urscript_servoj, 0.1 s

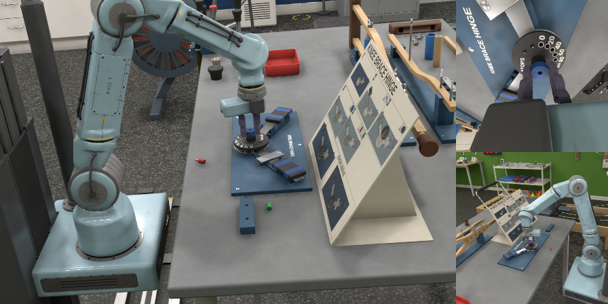R joints -3 11 19 115 -22 64 80, 436 128 860, 0 -1 -100, -96 -29 0, 23. Torso joints 309. Base. Camera 447 -1239 1527, -5 88 -47, 100 1 -9
servoj([-0.0521, 0.1971, 0.3234, 2.0101, -0.3894, 1.1152, 1.3963])
rq_move(173)
set_torso([0.309])
set_base([0.000, 0.000, 0.0000])

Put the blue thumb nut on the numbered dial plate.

servoj([-0.0986, 0.1947, 0.2492, 2.0117, -0.3619, 1.1146, 1.8001])
rq_move(207)
